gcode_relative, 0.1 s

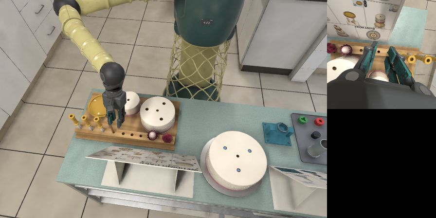R 781 -334 204, 30 -4 -95, -15 -99 0, 30. Camera 1182 -50 991, -53 -10 -84, -18 98 -1

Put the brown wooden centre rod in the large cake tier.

G91 G1 X0.2 Y-18.6 Z-6.7 A0.0 B-0.1 C-0.9 S29.8
